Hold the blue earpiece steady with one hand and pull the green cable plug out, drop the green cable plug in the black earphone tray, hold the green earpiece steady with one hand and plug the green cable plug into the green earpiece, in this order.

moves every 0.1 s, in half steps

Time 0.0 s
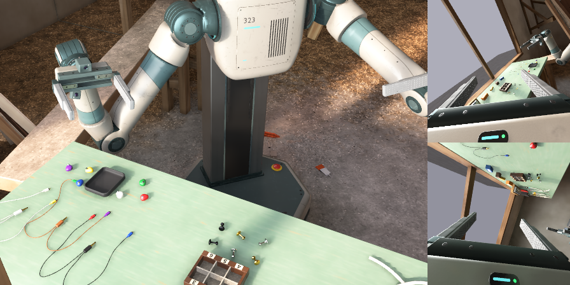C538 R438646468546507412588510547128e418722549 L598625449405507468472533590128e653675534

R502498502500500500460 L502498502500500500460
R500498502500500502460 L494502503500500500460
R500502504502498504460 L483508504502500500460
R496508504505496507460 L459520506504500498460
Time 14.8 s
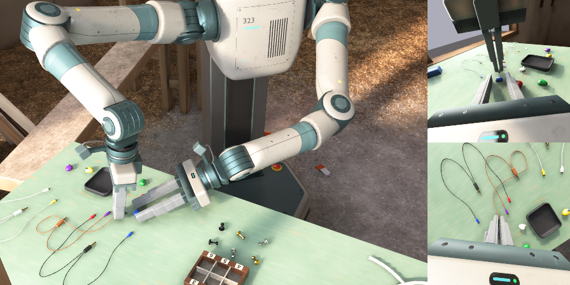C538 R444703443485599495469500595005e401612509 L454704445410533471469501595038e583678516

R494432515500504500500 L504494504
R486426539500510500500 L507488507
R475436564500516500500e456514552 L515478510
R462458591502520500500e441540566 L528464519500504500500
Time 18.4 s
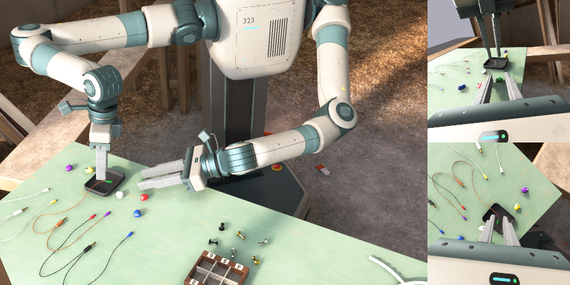C538 R429698473485599499491500600023e381637535 L454703474406533506507500600035e586686519

hold
L502498502500500500465
hold
hold
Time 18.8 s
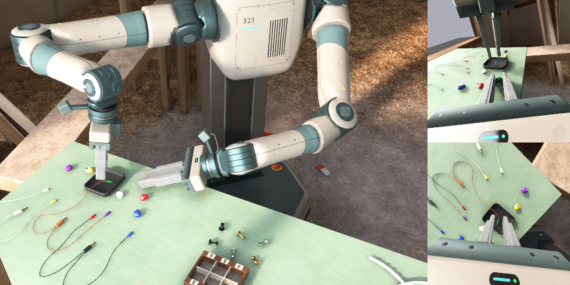C538 R429698473484599499491499600023e381636535 L454704474406533506507500600020e586686519

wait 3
R504504502498502500494 L506494503
R508512503 L514492501
R510524503500502500500 L530492499498496502500
R512532503500502500500 L544494499500494502500
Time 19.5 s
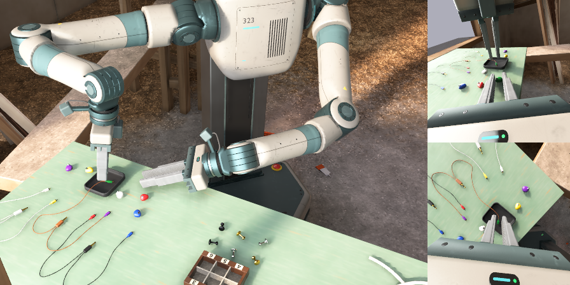C538 R429700473485599499492500600017e381636535 L455703474406533506506500600020e588686519

R508532505 L544500499500494500500
R506524505 L532502499500496500500
R502514502 L516502502
hold
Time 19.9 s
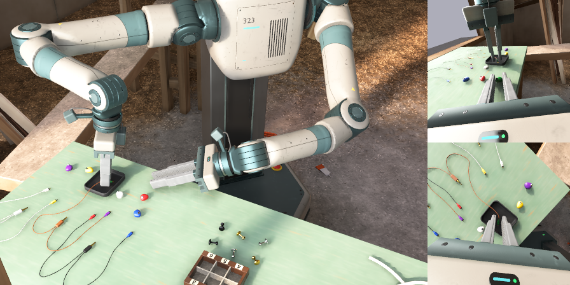C538 R430704473484599499492500600017e381636535 L461703473405532503503500600020e595687520

hold
hold
R502496504500500500483
hold
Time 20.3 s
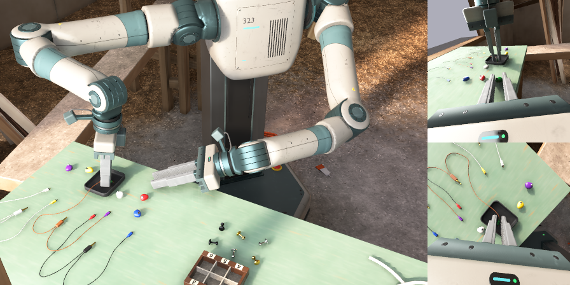C538 R430705473485599499492500600006e381636535 L462703473405532503503500600020e595687520

hold
hold
R500498502
R500500502 L502500502
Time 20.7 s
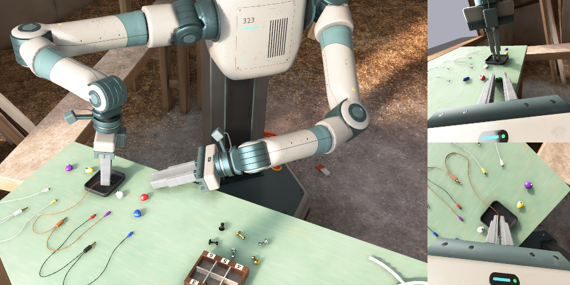C538 R430705473485599499492500600005e381636535 L462703473405532503503500600020e595687520

R500504502
R502508502 L500502502
R502510502
L500500502
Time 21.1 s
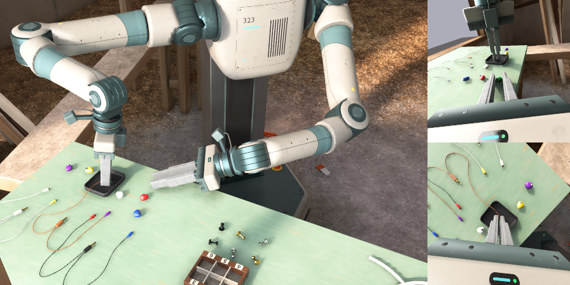C538 R430705473484599499492500600005e381636535 L462704473405532503503501600020e595688520

R502512502
R502508502
R502506502
R502504502
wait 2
R502494502
R504482502500502500500
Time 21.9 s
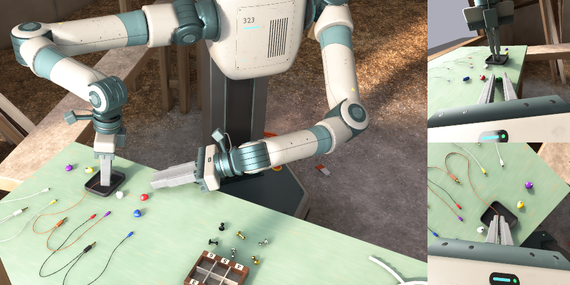C538 R430705473485599499492500600005e381636534 L462704473405532503503500600020e595688520

R510458503
R522438502500504500500
R554440504500508498500e520442466 L502500502
R584460503500512496500e534420447
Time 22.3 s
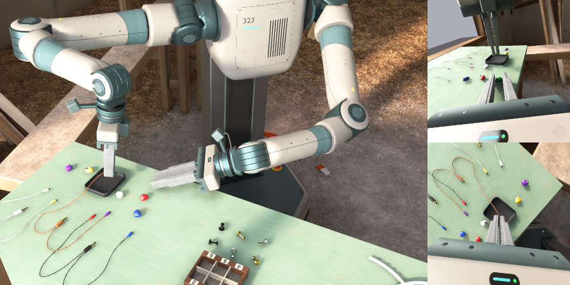C538 R435696473485599499496500600005e382631532 L461704473405532503503501600020e595688520

R598494504501514494500e543420438
R592522504501512494500
R566544505
R542552502498504496500
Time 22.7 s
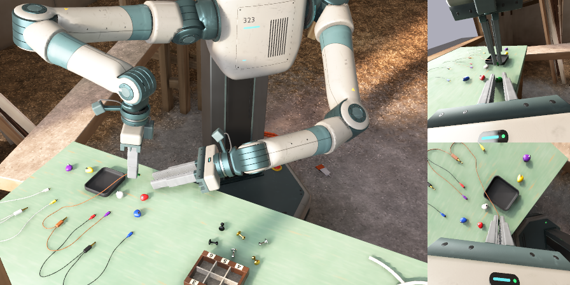C538 R449700474486599501502499600005e390619522 L461704473405532503503501600020e595688520

R526544503
R518530502
R514514501
hold
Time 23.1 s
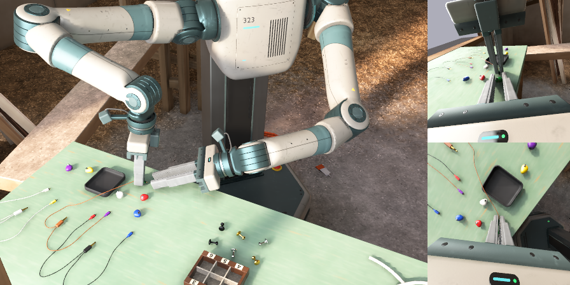C538 R452706474488599500502500600005e392618519 L461704473405532503503501600020e595688520

hold
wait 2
R504496500
R506496501
R510496501
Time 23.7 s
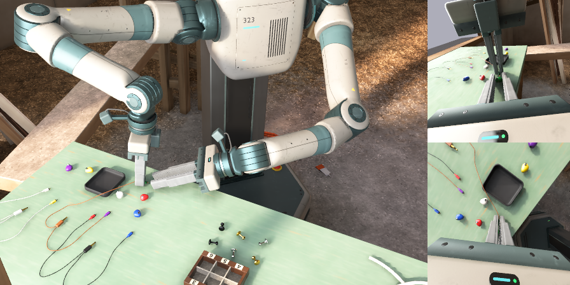C538 R453705474488599500502500600005e392617519 L461704473405532503503501600020e595688520

R510496501
hold
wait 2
R502498502
R506498503
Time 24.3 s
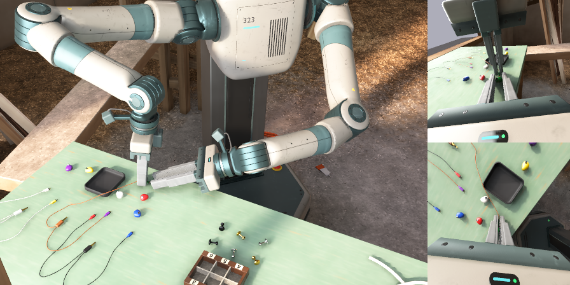C538 R454705474488599500502500600005e393616518 L461704473405532503503501600020e595688520

R508498503
R510498501
R512498501
R514498501
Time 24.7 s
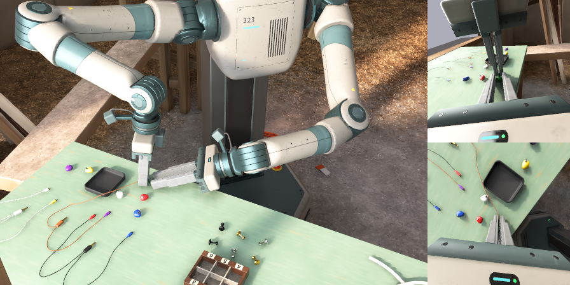C538 R455705474487599500502500600005e394615517 L462704473405532503503501600020e595688520

R516498502
R518498502
R518498502500500498500 L498500504
R518498502
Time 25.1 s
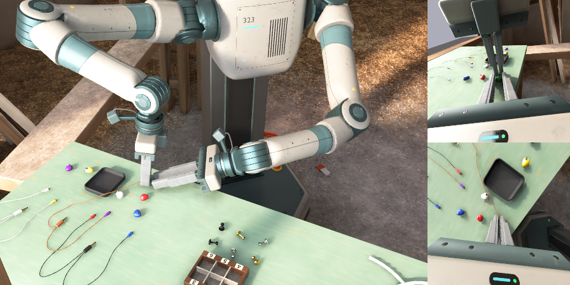C538 R456705473486599500503500600005e396613515 L462704473405532503503501600020e596687520

L494500503
hold
R506498503
R498498502
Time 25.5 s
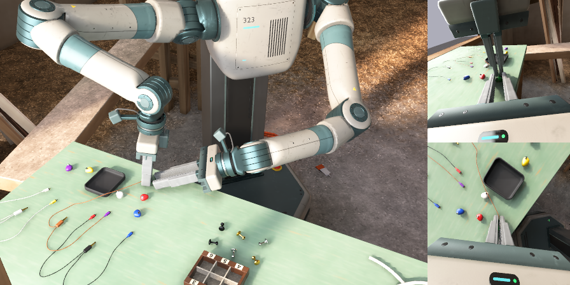C538 R457705473486599500503500600005e397613514 L463704473406533503503501600020e596687520

hold
hold
hold
L496500504
hold
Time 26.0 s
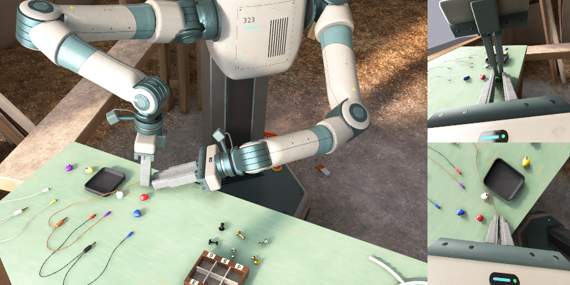C538 R456705473487599500503500600005e395614516 L462704473405532503503501600020e596687520

hold
R508498503
R512498501
R516498502500500496500
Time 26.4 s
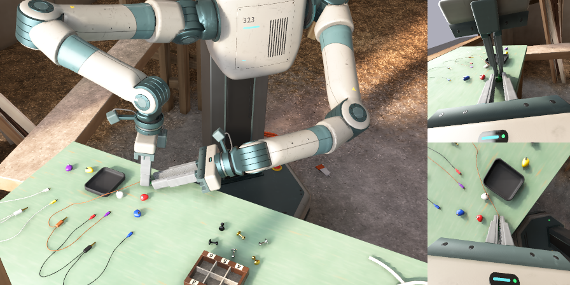C538 R456705473486599500503500600005e396614515 L462704473405532503503501600020e596687520

R518500502499500490500 L496500504
R518500502499500486500
R514500501500498484500
R514500501500498484500
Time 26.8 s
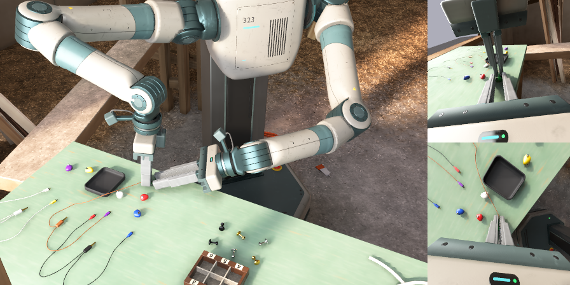C538 R457706473491600501503500600005e394615517 L463704473406533503503501600020e596687520

R514500501499498486500
R514500501499500488500
hold
R506498503
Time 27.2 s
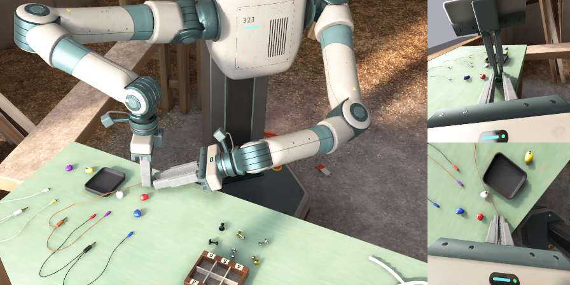C538 R457706473495600501503499600005e392617519 L463704473406533503503500600020e596687520

R500498504
R498498504
R498498504
L494500503
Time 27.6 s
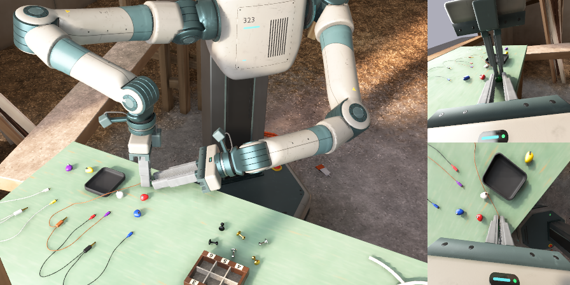C538 R457706473497600500503500600005e391619520 L462704473405533503503501600020e596687520

hold
hold
R500496502
R498496502
R496496504
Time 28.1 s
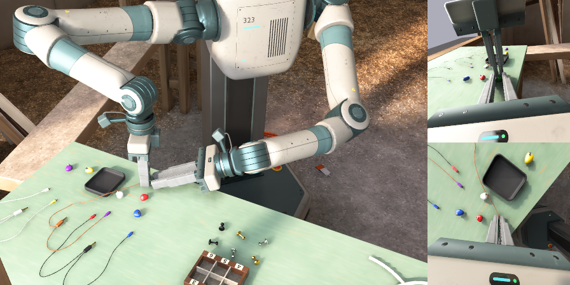C538 R456706473497600501503499600005e391619521 L462704473405532503503501600020e595687520

R494496503
hold
L502500502
hold
hold
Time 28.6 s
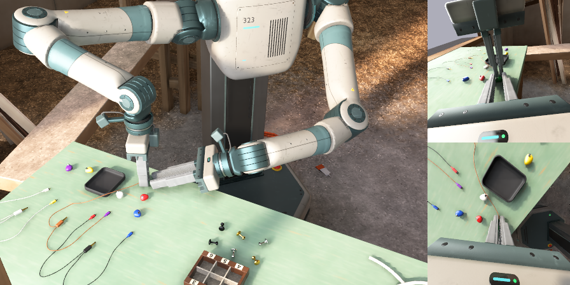C538 R456706474498600501502500600005e390620522 L461704473405532503503501600020e595688520

R502496502500500502515
R504496502
hold
R504496502500500500504 L504500502500500500518
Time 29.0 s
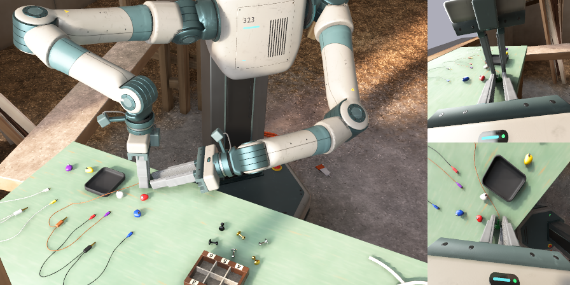C538 R456706474497600501502500600024e390619521 L461704473405532503503501600020e595688520

R500488502
R496474502498500500506
R488448503e488506519 L502498504500500498500
R479424504e483510526 L504498502
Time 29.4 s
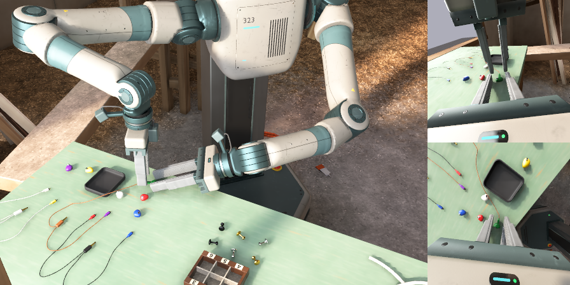C538 R455701474497600500503500600030e389620523 L461704473405532503503500600038e595688520

R467410505500500500500e481514530 L514492503
R461408504 L528484501500500500506
R463426504 L552464499e549480493
R474448503 L572448500
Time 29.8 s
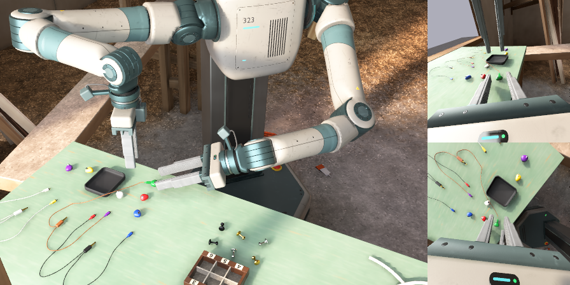C538 R449688474498600500503501600030e386623528 L465702473405532503503500600044e599687520

R486472503 L589436499
R494486501 L591432500
L574444500
L552458499
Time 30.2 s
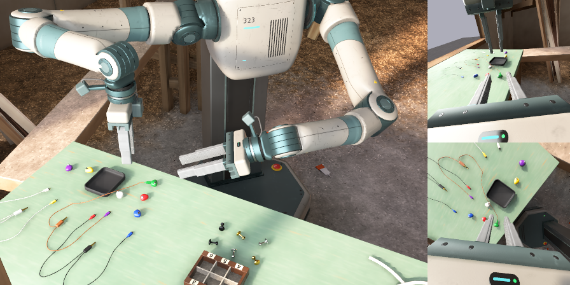C538 R447685474497600500503500600030e385623529 L481691472405532502502500600044e613681519

L528478503
L512488503
hold
hold
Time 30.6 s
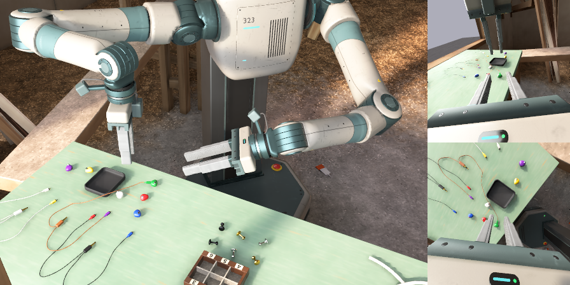C538 R447685474497600500503500600030e385623529 L483689473405532503503500600044e616680519

hold
hold
hold
hold
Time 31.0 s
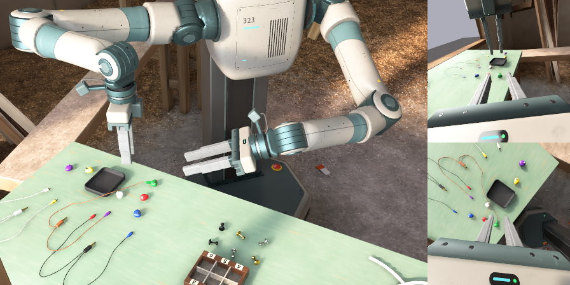C538 R447685474497600500503500600030e385623529 L483689473405532503503500600044e616680519

hold
hold
hold
hold
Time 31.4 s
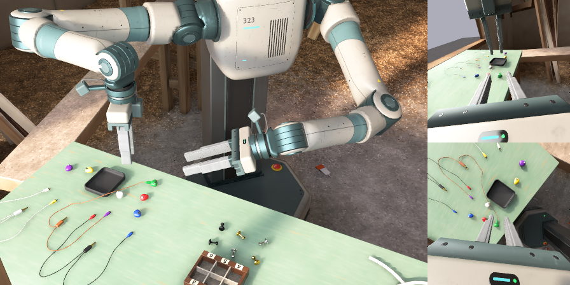C538 R447685474497600500503500600030e385623529 L483689473405532503503500600044e616680519

done
